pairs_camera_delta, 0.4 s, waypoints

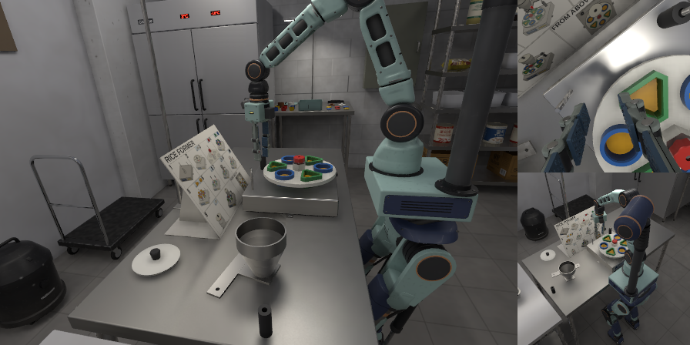R 10 -71 982, 5 92 38, 57 -34 75, 39. Base. Camera 502, -6 -92 -38

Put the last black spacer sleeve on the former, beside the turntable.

position x=-1 y=+41 z=-91 rotation rx=-0.7 ry=-4.6 rz=-2.4 grip=+1 | base forward=+0 left=+0 turn_left=+0.0
